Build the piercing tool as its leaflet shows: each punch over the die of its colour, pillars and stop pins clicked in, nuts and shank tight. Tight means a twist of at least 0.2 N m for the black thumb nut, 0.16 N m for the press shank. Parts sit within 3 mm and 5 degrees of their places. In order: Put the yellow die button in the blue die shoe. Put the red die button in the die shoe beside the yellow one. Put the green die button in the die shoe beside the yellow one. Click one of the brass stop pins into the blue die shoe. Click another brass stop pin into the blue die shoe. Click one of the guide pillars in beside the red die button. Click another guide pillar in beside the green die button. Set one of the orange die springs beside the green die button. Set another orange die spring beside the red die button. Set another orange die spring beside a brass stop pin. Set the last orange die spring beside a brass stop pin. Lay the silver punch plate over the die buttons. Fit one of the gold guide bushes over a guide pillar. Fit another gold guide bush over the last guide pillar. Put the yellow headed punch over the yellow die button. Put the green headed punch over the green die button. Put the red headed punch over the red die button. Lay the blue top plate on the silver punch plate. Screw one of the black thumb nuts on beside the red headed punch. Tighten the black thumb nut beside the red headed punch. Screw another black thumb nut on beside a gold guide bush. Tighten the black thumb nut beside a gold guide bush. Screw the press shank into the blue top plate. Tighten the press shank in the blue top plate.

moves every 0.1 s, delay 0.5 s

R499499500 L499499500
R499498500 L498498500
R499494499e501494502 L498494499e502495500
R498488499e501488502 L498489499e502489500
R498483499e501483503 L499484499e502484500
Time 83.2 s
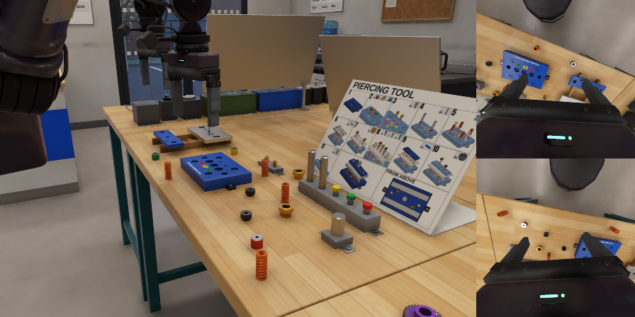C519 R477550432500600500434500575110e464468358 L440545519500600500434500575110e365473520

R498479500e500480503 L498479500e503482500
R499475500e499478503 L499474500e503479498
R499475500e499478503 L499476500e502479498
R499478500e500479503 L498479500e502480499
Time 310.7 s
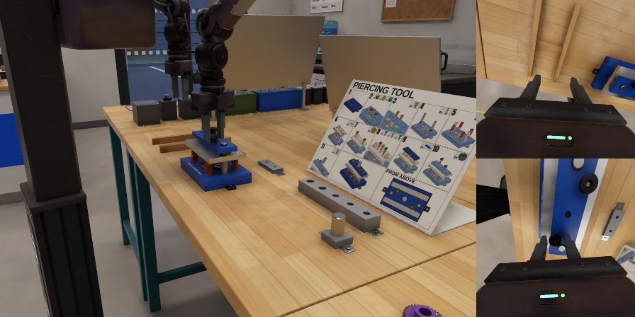C519 R482577493500600500556500583034e529461459 L449564572500600500559500419060e385463593

R499499499500468500500
hold
hold
R500500498501500500500
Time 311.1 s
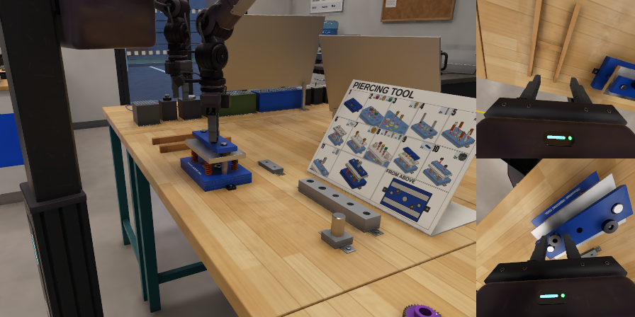C519 R483578493500600500487500599034e528459460 L449564572500600500559500419060e385463593

hold
R500500499500504500500
R500500499500524500500
R500500499501545500500
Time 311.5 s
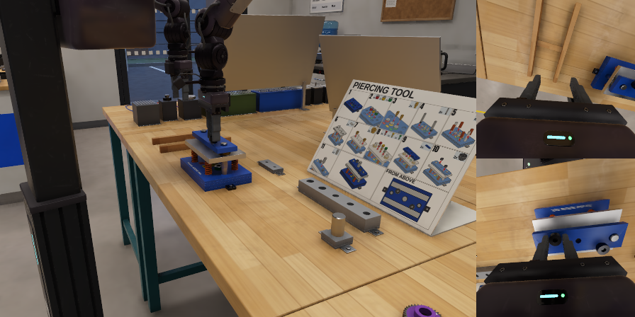C519 R483577492500600499460501592025e527457461 L449563572500600500559500419060e385463593

R500500499501554500500
R500500499501557500500
R500500499501557500500
R500500500501556500500
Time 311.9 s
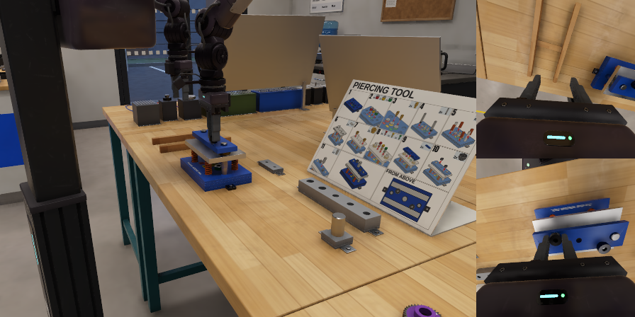C519 R482577492500600500484500599025e528459460 L449564572500600500559500419060e385463593

R500500500501556500500e504513493
R500500500501557500500
R500500500501557500500
R500500500501556500500
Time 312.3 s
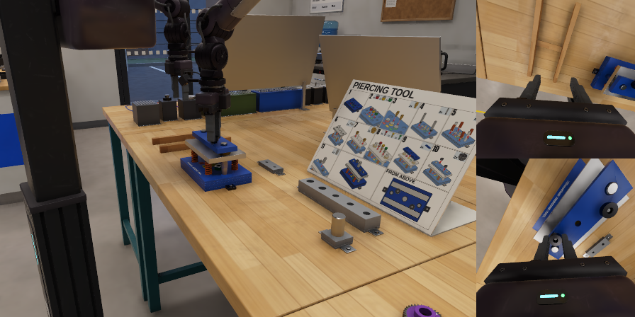C519 R482577492500600500564500577025e531466456 L449563572500600500559500419060e385463593

R500500500501556500500e502511493
R500500500500556500500
R500500500500557500500
R500500500501557499500
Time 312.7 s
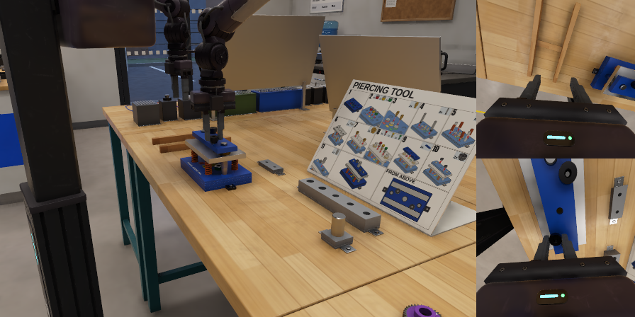C519 R482577492500600500599500512025e532472452 L449563572500600500559500419060e386462593

R501500500501556499500
R501500499500556500500e500509495
R501500499500557500500e500497501
R501500499500557500500
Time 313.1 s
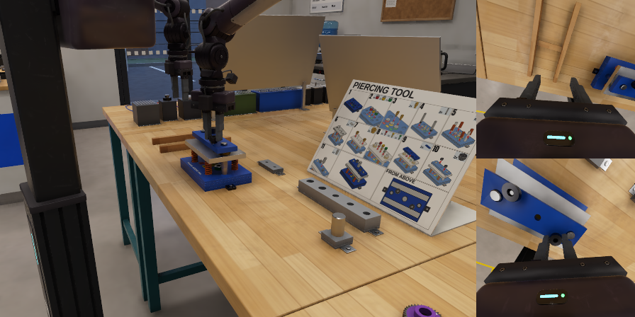C519 R482578492500600500566500425025e533478449 L449563572500600500559500419060e385463593

R501500499500557500500e500503498
R501500499500556500500e500496502
R501500499500556500500
R500500499500556500500e500499501
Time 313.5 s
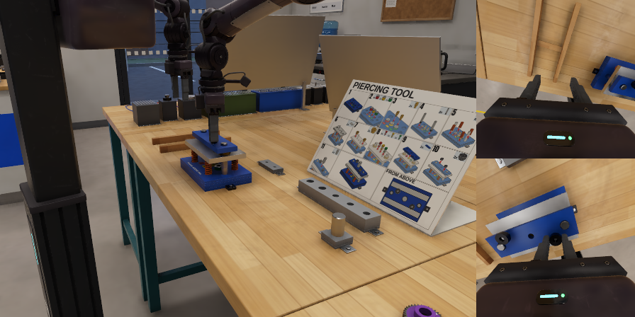C519 R482578492500600500487500401025e533481447 L449563572500600500559500419060e385463593

R500500499500556500500e500495503
R500500499500556500500
R500500499500557500500
R500500499500555500510e500510495
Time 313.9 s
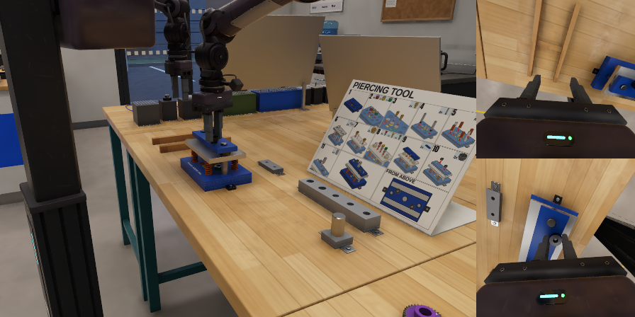C519 R482578493500600500423500437025e533481447 L449563572500600500559500419060e385463593

R500500499500546500509
R500500499500534500500
R500500499500518500500
R500500499500506500500
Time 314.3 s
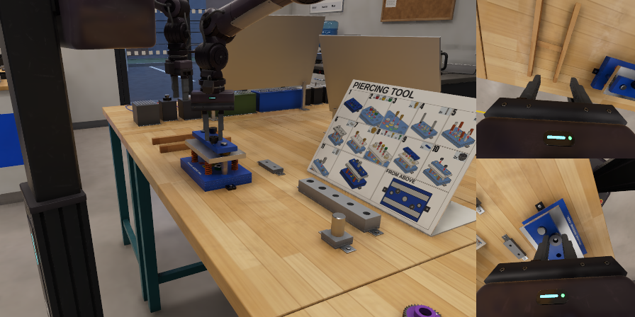C519 R482578493500600500402500517025e533483446 L449564572500600500559500419060e385463593

hold
hold
hold
hold
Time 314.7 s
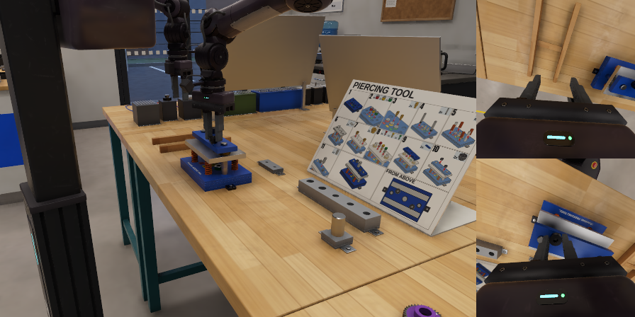C519 R483578493500600500424500565034e533486445 L449563572500600500559500419060e385463593

hold
R500499498500475500500
R500499499500451500500e501489505
R499500499500443500500
R499500499500443500500
R500499499501443500500e500486505
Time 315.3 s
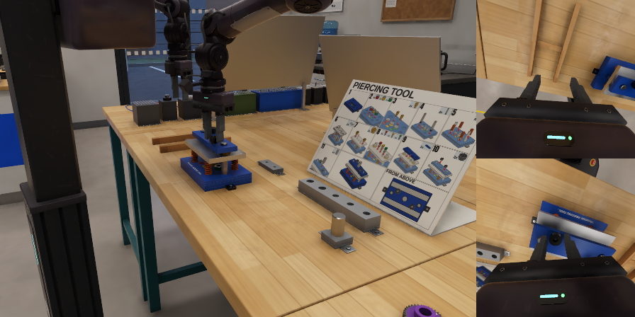C519 R483578493500600500424500565034e533486445 L449563572500600500559500419060e385463593

R500499498501443500500
R500499498500442500500
R499500499500442500500e499486508
R500500499500443499500
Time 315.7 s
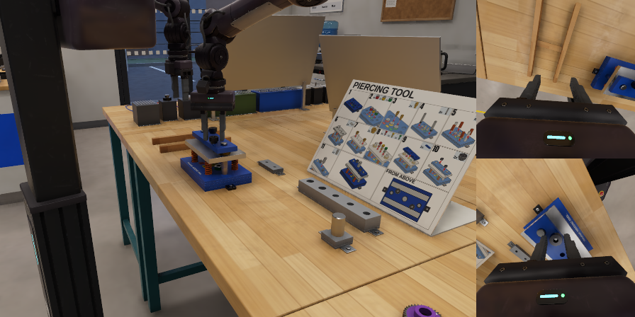C519 R482578493500600500400500490034e533482447 L449564572500600500559500419060e385463593

R500499499500443499500
R499499498500442500500
R499499498500442500500e497484508
R500500498500442500500
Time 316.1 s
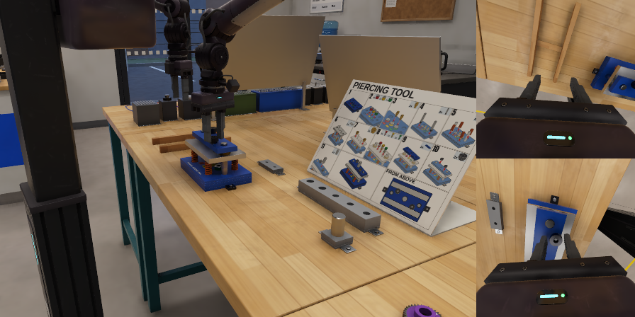C519 R482578493500600500444500417034e533475450 L449563572500600500559500419060e385463593

R500499499500443500500
R500499499500443500500
R500500498500442500500e495483509
R500500499500442500500
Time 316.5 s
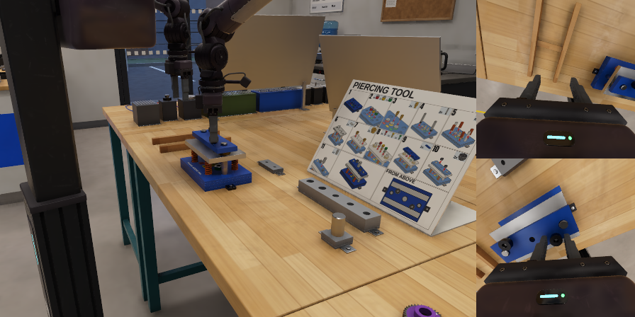C519 R482578493500600500528500404034e532469454 L449564572500600500559500419060e385463593

R499499499500443500500e499495502
R499499499500443500500
R500500498500442500500e502501497
R500500498500442500500
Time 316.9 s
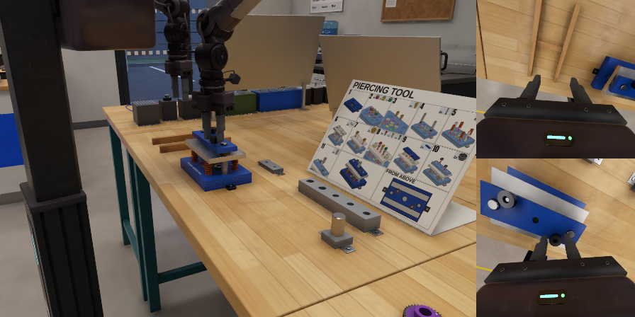C519 R483578492500600500592500460034e530463458 L449563572500600500559500419060e385463593

R500500498500443500500e502502497
R500499499500443500500
R500499499500442500500e501502498
R500499499500442500500
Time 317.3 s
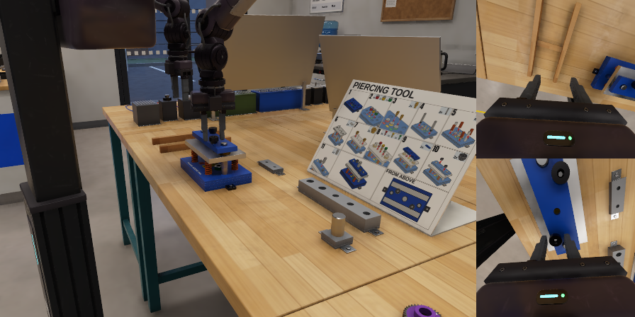C519 R482578493500600500589500545034e529461459 L449564572500600500559500419060e385463593

R500500498500447500476
R500500499500467500500
R499500499500489500500
R499499499500498500500
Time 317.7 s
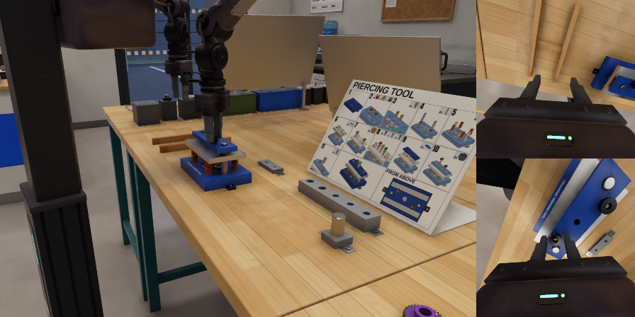C519 R483578493500600500522500597034e529461459 L449564572500600500559500419060e385463593

R499499499
hold
R499499499500504500500
R499499499501524500500
